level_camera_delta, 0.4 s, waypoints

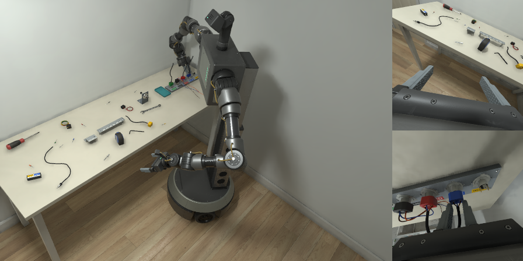R 98 1334 2166, 48 76 -43, 67 0 74, 23. L -114 1285 1109, -75 55 36, 41 -4 91, 110. Base. Camera 1404, 8 67 74, 99 -12 0

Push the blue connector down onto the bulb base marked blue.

R500522500500499500500 L500499502500500500500
